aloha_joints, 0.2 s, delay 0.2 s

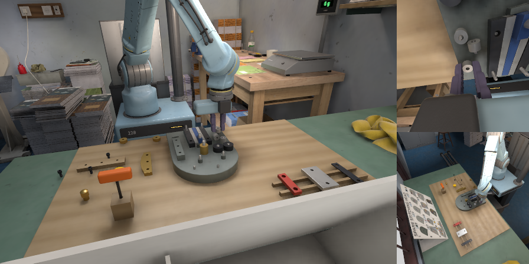R joints -17 32 21 117 -30 39 41, 435 240 61, 0 0 -100, 0 -100 0, 17. Torso joints 506. Camera 1021 46 349, -88 19 -44, 23 97 -4
[-0.291, 0.563, 0.366, 2.044, -0.531, 0.689, 0.723, 0.23, 0.506]

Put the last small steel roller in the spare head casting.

[-0.299, 0.580, 0.354, 2.045, -0.535, 0.666, 0.737, 0.00, 0.506]
